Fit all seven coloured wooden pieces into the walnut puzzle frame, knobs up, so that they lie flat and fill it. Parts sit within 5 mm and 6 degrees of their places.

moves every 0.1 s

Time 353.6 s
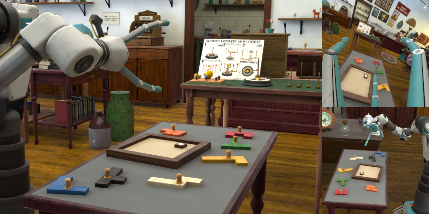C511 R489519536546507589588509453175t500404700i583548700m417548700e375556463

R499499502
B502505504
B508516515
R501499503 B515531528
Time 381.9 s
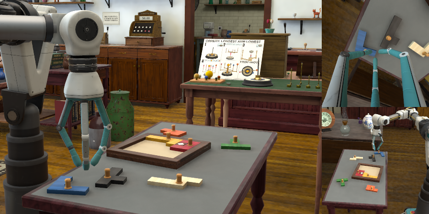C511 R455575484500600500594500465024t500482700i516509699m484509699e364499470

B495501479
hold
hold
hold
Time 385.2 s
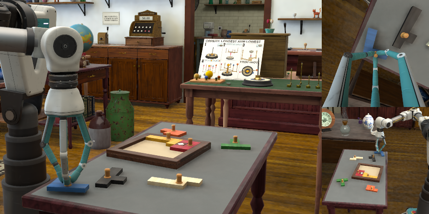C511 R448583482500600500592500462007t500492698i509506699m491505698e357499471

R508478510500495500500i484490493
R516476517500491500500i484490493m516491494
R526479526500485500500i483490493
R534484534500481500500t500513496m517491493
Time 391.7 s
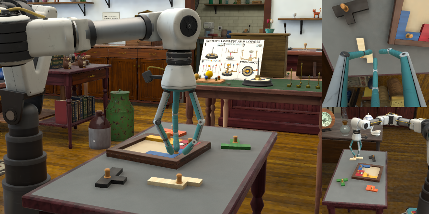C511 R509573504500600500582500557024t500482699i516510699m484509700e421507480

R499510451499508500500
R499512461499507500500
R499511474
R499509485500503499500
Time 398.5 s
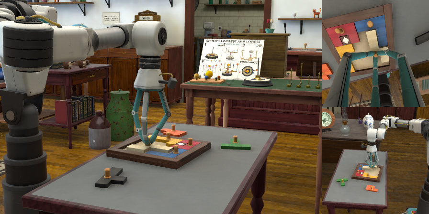C511 R490580551497600499406497467006t500491698i509506698m492504699e429510485

R500505498
R501504498
R500503498
hold
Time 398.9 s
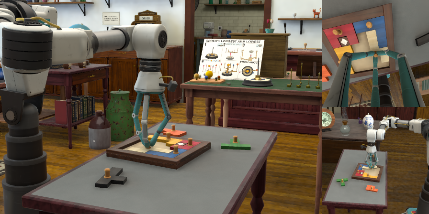C511 R490582550497600499406497467006t500491698i508506698m492504699e429511485

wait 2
R499500500t500512496i484491493m518490492
Rt500504499i494497498m506496498
Rt500499500i501500500m499500500
Rt500499500i501501500m499501500
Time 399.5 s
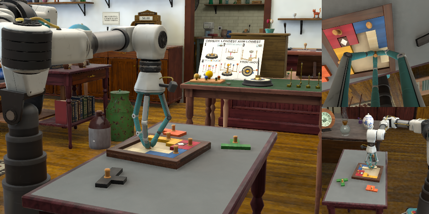C511 R490582550497600499406497467009t500489699i509506699m490504699e428511484

Rt500499500i502501500m499501500
R500499501t500498500i502501500m499501500
R500496501t500495500i505503500m495504500
R500492501t500493500m494504500
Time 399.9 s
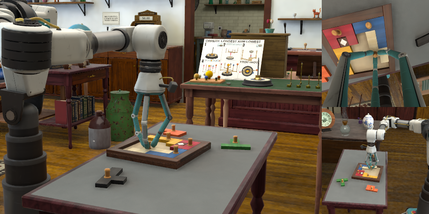C511 R490582550497600499406497467014t500486699i512507699m488506700e428511484

R500487503t500496501i503502501m496503500
R501482506499501500500i502501501
R503479515499502500500
R507479525500504500500
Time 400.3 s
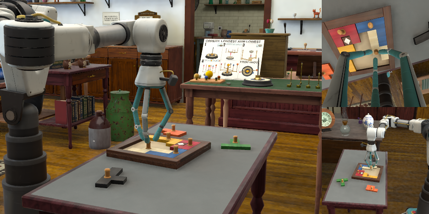C511 R490577552497600498405497468023t500482700i515509700m484509700e430509485

R511482539500507499500t500499500
R515487551500509499500e537495527
R517491561500511499500
R519495567500512499500
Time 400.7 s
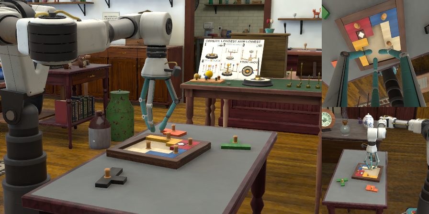C511 R494573564498600499403498476024t500481700i515509700m484509700e440507493

R520498570500512499500
R521499572500513499500
R521499572500513499500
R521500572501513499500
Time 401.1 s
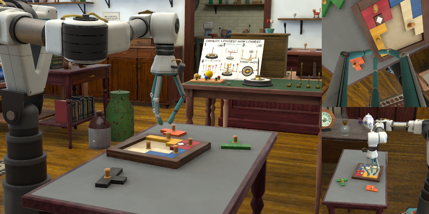C511 R501573588498600499400498491024t500481700i515509700m484509700e455508508

R520503569501512499500e534502553
R518506565501511498500
R516510556500510498500
R513512546500508498500
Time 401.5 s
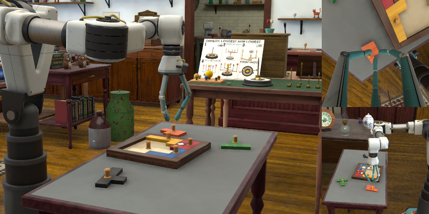C511 R506575606499600499400499501024t500481700i515509700m484509700e465509525

R508512532
R505510519501503499500
R502506509
hold
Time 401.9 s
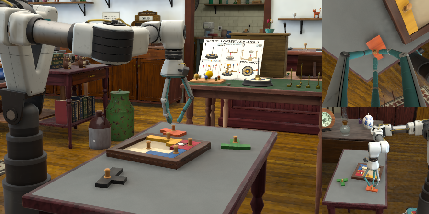C511 R509578613500600500400500506024t500481700i515509700m484509700e467511532

hold
R499499502500500500500
R499499501
hold
R499500501
R499504501
R499508501
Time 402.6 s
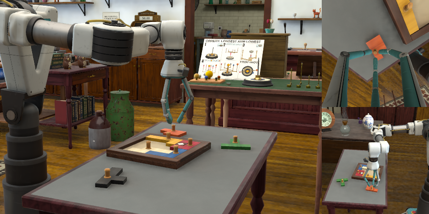C511 R509579614500600500400500506024t500481700i515509700m484509700e467511532

R500513501
R500514501
R500513502
R499509502
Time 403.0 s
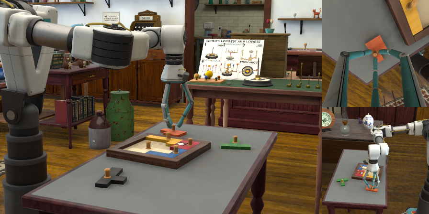C511 R509583614500600500400500506024t500481700i515509700m484509700e467514532

hold
hold
hold
hold
R500500501t500506500i496497500m505497500
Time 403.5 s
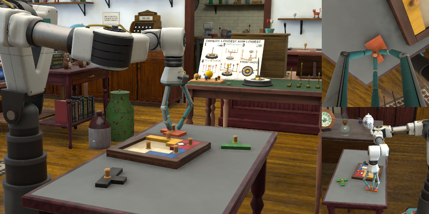C511 R509584614500600500400500506024t500481700i515509700m484509700e467514532

hold
Rt500506500i496497500
R499500501t500504500i496497500m504498500
Rt500505498i494497498m506497498
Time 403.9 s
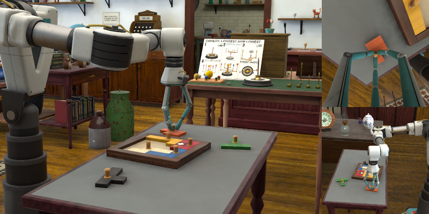C511 R509585614500600500400500506010t500489700i510506700m490506700e467515532

R499499500500501500500t500502500i498499500m502499500
R499496498500504500500t500505498i494497498m506497498
R498493495500509500500t500512496i486492494m514492494
R497487489500517500500t500518493i478487490m522487490
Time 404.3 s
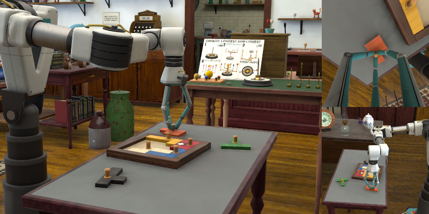C511 R509584613500600500401500511007t500491699i509505699m492505699e467514531

R496481484500526500500t500515494i479488490m520488490
R495475477500535500500i480489491m519488491
R494472472499542500500t500513495i481490492m518489492
R494472469499547500500e489489474
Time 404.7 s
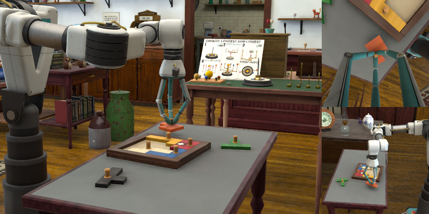C511 R507577606500600500411500546006t500492698i509505699m492505699e465513526

R493475468499549500500i480490491e487489473
R493481467500551500500
R493486467500551500500
R493492466500552500500
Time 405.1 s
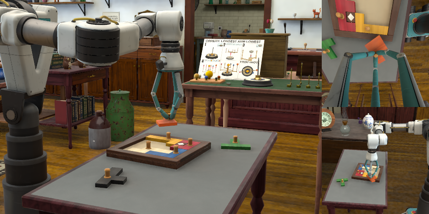C511 R506571595501600500447500585006t500492698i509505699m492505699e460510517

R493496466500551500500
R493498466500551500500
R493499467500551500500
R493498467500552500500
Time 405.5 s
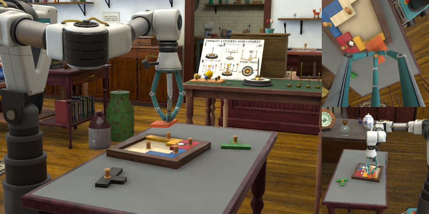C511 R504571584501600500498500600006t500492698i509505699m492505699e455511509

R493499467500552500500e479501474
R493499466500552500500
R493499466500551500500
R493498467500551500500
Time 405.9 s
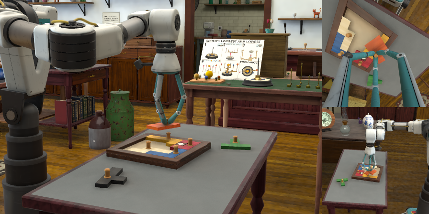C511 R502571574501600500551500586006t500492698i509505699m492505699e449512502

R493498467500551500500
R493499467500551499500t500512496m519489491
R493502467500551499500
R493506467500549500500
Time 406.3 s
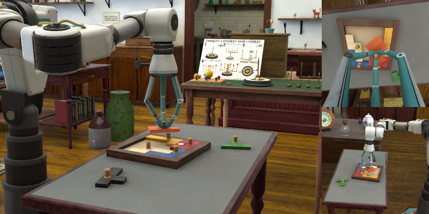C511 R501571564501600500584499554006t500492699i509505699m492505699e442513495

R494510470501546500500
R495514474501540500500i481491492m518490492
R496516480500532499500
R497515486500522499500e486506491
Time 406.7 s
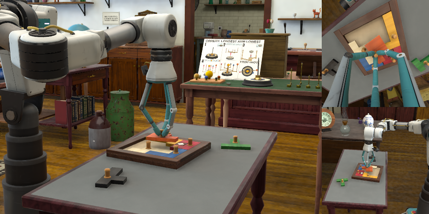C511 R499575555501600500600499508006t500492699i509505699m492505699e435516490

R498511493500513500500t500511496m517491492
R498507497i482491492
R499503499500503500500
Ri481491491
